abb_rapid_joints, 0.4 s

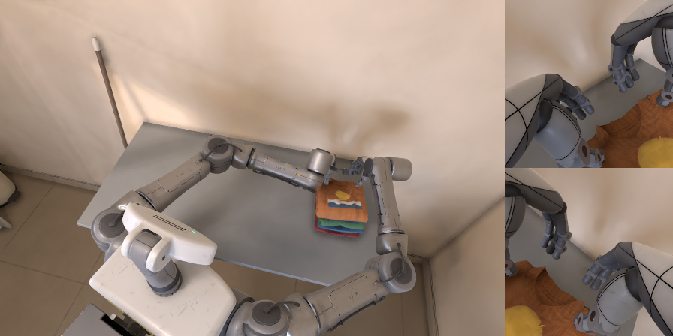R joints 64 50 -45 73 87 -65 -2, 796 -266 113, -10 16 -98, 82 57 1, 45, tips 14 20 135, 25 82 136, 6 82 136, -12 82 132. L joints 91 11 -82 70 53 -73 101, 755 -172 113, 5 -18 -98, -98 -22 -1, 55, tips 13 -16 134, 25 -86 135, 7 -87 135, -11 -87 131. Torso joints 689. Base. Camera -44 -275 1104, 54 31 -79, 51 -86 1
T_ROB_R: MoveAbsJ [64.3,50.2,-44.8,73.1,86.8,-65.1,-2.3], vmax, fine, tool0;
T_ROB_R: g_MoveTo 45.2;
T_ROB_R: Set_thumb [13.6,20.4,134.5];
T_ROB_R: Set_index [24.8,81.7,135.8];
T_ROB_R: Set_middle [6.5,81.8,135.7];
T_ROB_R: Set_ring [-11.6,82.3,131.6];
T_ROB_L: MoveAbsJ [90.8,11.0,-82.5,69.7,52.9,-73.0,101.4], vmax, fine, tool0;
T_ROB_L: g_MoveTo 54.7;
T_ROB_L: Set_thumb [12.9,-15.6,133.7];
T_ROB_L: Set_index [24.8,-86.3,135.2];
T_ROB_L: Set_middle [6.6,-86.8,135.2];
T_ROB_L: Set_ring [-11.4,-86.9,131.3];
Set_torso [688.8];
Set_base [0.0,0.0,0.0];

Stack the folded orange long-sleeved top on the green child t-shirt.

T_ROB_R: MoveAbsJ [65.0,51.6,-44.7,74.7,87.2,-64.7,-1.6], vmax, fine, tool0;
T_ROB_R: g_MoveTo 57.1;
T_ROB_R: Set_thumb [12.3,13.0,134.5];
T_ROB_R: Set_index [24.8,89.1,135.8];
T_ROB_R: Set_middle [6.5,89.3,135.7];
T_ROB_R: Set_ring [-11.6,89.8,131.6];
T_ROB_L: MoveAbsJ [92.0,11.7,-82.0,71.1,52.6,-74.8,101.4], vmax, fine, tool0;
T_ROB_L: g_MoveTo 67.1;
T_ROB_L: Set_thumb [11.5,-8.6,133.7];
T_ROB_L: Set_index [24.8,-93.4,135.2];
T_ROB_L: Set_middle [6.6,-93.7,135.2];
T_ROB_L: Set_ring [-11.4,-94.0,131.3];
Set_torso [690.7];
Set_base [-0.1,0.0,0.0];
